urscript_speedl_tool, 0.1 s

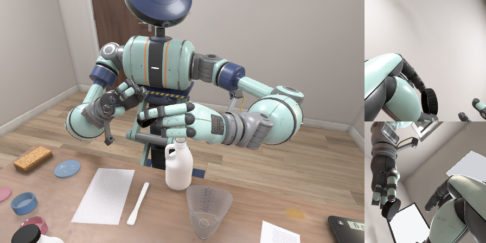R -110 192 382, 15 -49 -86, 84 -40 37, 38, tips 15 10 124, 15 83 125, 6 44 74, -10 40 66. L -48 199 323, -97 18 15, 24 63 74, 23, tips 14 -21 124, 15 -73 125, 7 -45 63, -10 -43 56. Camera 1348, 3 53 85, 100 -5 0

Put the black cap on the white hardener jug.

speedl(in_tool([0.046, 0.017, -0.042, 0.10, 0.48, 0.46]), a=5) # right
rq_move(153) # right
set_thumb([0.000, 0.000, 0.000]) # right
set_index([0.000, 0.000, 0.000]) # right
set_middle([0.000, 0.000, 0.000]) # right
set_ring([0.000, 0.000, 0.000]) # right
speedl(in_tool([0.000, 0.000, 0.000, 0.00, 0.00, 0.00]), a=5) # left
rq_move(234) # left
set_thumb([0.000, 0.000, 0.000]) # left
set_index([0.000, 0.000, 0.000]) # left
set_middle([0.000, 0.000, 0.000]) # left
set_ring([0.000, 0.000, 0.000]) # left
